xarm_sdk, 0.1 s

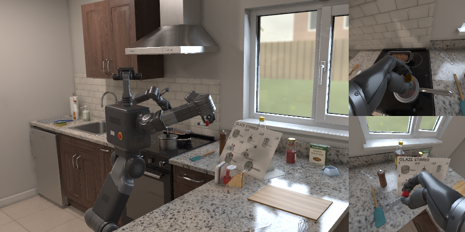R 469 -200 293, 26 33 -91, 79 -62 0, 14, tips 15 30 125, 24 57 126, 6 61 126, -10 43 56, -22 42 51. L 470 202 293, 26 -33 -91, -79 -62 0, 18, tips 15 -27 124, 24 -60 126, 6 -62 125, -11 -43 56, -22 -42 51. Base. Camera -978 -1730 744, 60 78 -19, 79 -61 -3
right.set_servo_cartesian([469.0, -199.6, 293.1, -179.9, -24.8, 51.9])
right.set_gripper_position(124)
right.move_thumb(14.8, 30.0, 124.5)
right.move_index(24.0, 57.2, 125.6)
right.move_middle(6.0, 60.8, 125.9)
right.move_ring(-10.0, 42.6, 55.9)
right.move_little(-21.8, 41.9, 51.0)
left.set_servo_cartesian([470.2, 201.5, 292.6, -179.7, -24.8, -52.1])
left.set_gripper_position(162)
left.move_thumb(15.3, -27.5, 124.2)
left.move_index(24.1, -59.7, 125.7)
left.move_middle(6.1, -61.8, 125.3)
left.move_ring(-10.5, -43.3, 55.6)
left.move_little(-21.9, -41.6, 51.1)
base.move(0.0, 0.0, 0.0)

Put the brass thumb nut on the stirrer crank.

right.set_servo_cartesian([468.1, -198.2, 293.9, -179.9, -24.8, 52.0])
right.set_gripper_position(1)
right.move_thumb(15.4, 42.9, 120.7)
right.move_index(22.9, 52.9, 124.5)
right.move_middle(5.5, 53.7, 122.7)
right.move_ring(-10.2, 42.8, 55.7)
right.move_little(-21.3, 41.4, 51.5)
left.set_servo_cartesian([469.2, 203.2, 292.8, -179.7, -24.8, -52.1])
left.set_gripper_position(29)
left.move_thumb(16.3, -40.4, 121.2)
left.move_index(22.9, -52.5, 123.7)
left.move_middle(6.0, -56.2, 123.2)
left.move_ring(-10.8, -43.7, 55.3)
left.move_little(-21.4, -41.6, 51.1)
base.move(-4.0, 50.2, 4.2)
